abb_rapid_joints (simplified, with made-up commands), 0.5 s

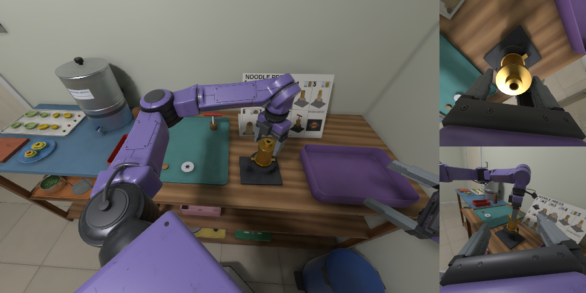R joints 138 53 32 112 53 -57 55, 481 -80 293, 6 100 -7, 94 -3 35, 94. L joints 95 49 94 97 54 119 1, 524 212 170, 1 -1 -100, -13 -99 1, 76. Torso joints 659. Base. Camera 108 54 613, 49 46 -74, 69 -73 0
T_ROB_R: MoveAbsJ [137.6,52.7,31.9,111.9,52.5,-56.9,55.4], v10, fine, tool0;
T_ROB_R: g_MoveTo 94.0;
T_ROB_L: MoveAbsJ [94.7,48.8,94.2,97.2,54.0,118.9,1.3], v10, fine, tool0;
T_ROB_L: g_MoveTo 76.2;
Set_torso [658.5];
Set_base [0.0,0.0,0.0];

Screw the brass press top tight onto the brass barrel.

T_ROB_R: MoveAbsJ [138.3,52.5,31.5,111.9,53.0,-57.1,55.6], v10, fine, tool0;
T_ROB_L: MoveAbsJ [87.7,47.4,103.5,97.2,44.4,126.9,75.4], v80, fine, tool0;
Set_torso [656.3];
